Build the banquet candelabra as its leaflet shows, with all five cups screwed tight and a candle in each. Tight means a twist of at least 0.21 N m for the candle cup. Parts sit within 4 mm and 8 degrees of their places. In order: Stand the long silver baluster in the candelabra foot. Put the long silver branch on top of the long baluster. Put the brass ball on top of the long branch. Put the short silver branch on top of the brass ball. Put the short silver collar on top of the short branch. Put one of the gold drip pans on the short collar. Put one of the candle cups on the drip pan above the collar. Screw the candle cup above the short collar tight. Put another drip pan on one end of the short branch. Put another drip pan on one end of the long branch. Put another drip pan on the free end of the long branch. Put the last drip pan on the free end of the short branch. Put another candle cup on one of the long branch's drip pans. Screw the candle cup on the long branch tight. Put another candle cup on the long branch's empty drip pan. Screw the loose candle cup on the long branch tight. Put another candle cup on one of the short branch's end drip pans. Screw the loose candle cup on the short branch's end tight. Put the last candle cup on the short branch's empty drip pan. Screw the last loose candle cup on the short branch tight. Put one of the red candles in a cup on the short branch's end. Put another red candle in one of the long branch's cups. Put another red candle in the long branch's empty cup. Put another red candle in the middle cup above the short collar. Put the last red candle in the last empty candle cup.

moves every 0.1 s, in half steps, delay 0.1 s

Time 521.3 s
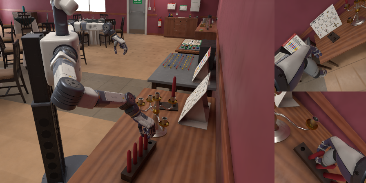C523 R515661477500600500599500485017t515528624i524560625m506559625r490540566l479540559e438579424 L468599675500600500403500524055t515488625i524418625m506418626r490460566l479461559e364553694

Rt500502500i500499500
Rt500507499m500498500r500500499
R500498500t500508498i500499499m500498499r500500497l500500498
R500490500
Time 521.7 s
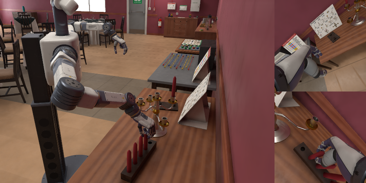C523 R515661477500600500599500485015t515529624i524559626m506559625r490540566l479540559e438579424 L468599675500600500403500524055t515488625i524418625m506418626r490460566l479461559e364553694

R500480500t501507499i499495499m500496499r500500497l501500497
R500468500t501508498i499494498m500495498r500500497
R500462500l501501498
R500462500t501510498i499494498r500500497l500500498
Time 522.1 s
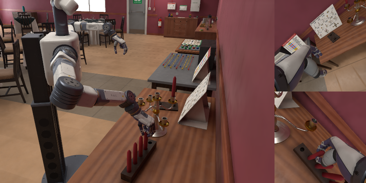C523 R515657477500600500599500485014t515530624i524559625m506558625r490540562l479540556e437577424 L468599675500600500403500524055t515488625i524418625m506418626r490460566l479461559e364553694

R500470500l500500498
R500482500r500501497l500500498
hold
Rr500501498l500501498
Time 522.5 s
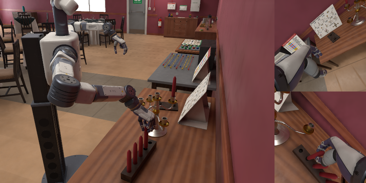C523 R515651477500600500599500485013t515530625i524559625m506558625r490540559l479540553e436576423 L468599675500600500403500524055t515488625i524418625m506418626r490460566l479461559e364553694

hold
Rt502510497r500501498
R500490500
R500476500
R501458503r500502499l500501499
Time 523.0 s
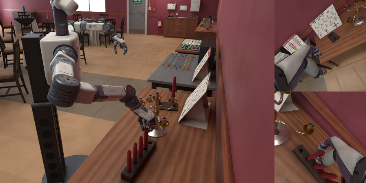C523 R515650477500600500599500485013t515530624i524559625m506558625r490542556l478541552e435575423 L468599675500600500403500524055t515488625i524418625m506418626r490460566l479461559e364553694

R500440507500498500500t501511497i498493498
R501424513500496500500
R501410520500494500500m500495499
R502402533500494500500
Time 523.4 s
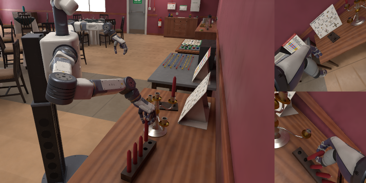C523 R515637479500600500599500486013t515530624i523559626m506558625r490543556l478542551e434573422 L468599675500600500403500524055t515488625i524418625m506418626r490460566l479461559e364553694

R505402544500494500500m500495498
R507406555500492500500t502513496i499492497e544504513
R510412564500490500500e559506523
R511420574500490500500e572506529
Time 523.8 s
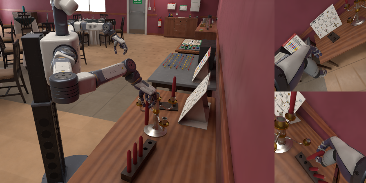C523 R516616489501600500600499492013t516530624i524558625m507558625r490543556l478542551e441573425 L468599675500600500403500524055t515488625i524418625m506418626r490460566l479461559e364553694

R510430583499490502500e584510539
R511438589499490502500
R511446596502488501500
R511456599500488500500
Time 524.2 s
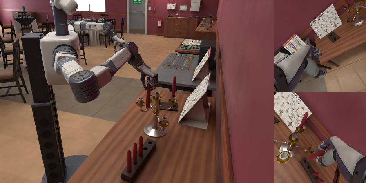C523 R518602506500600500600500499013t516530624i524558625m507558625r490543556l478542551e460575435 L468599675500600500403500524055t515488625i524418625m506418626r490460566l479461559e364552694

R512462601500488500500
R514470605500488500500
R513480607500488500500e575492586
R512490609500490500500e566488585
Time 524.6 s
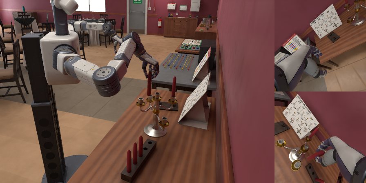C523 R521595528500600500600500508013t516530624i524558625m507558625r490543556l478542551e477575452 L468599675500600500403500524055t515488625i524418625m506418626r490460566l479461559e364552694

R514496610500490500500
R513506607501492498500
R513518607501492498500
R512530601500494500500
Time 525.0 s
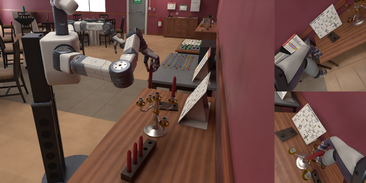C523 R523595551500600500599500515013t516530624i524558625m507558625r490543556l478542551e489574471 L468599675500600500403500524055t515488625i524418625m506418626r490460566l479461559e364552694

R511544591500494500500
R509554570
R505558547501496498500
R502552523e501522513
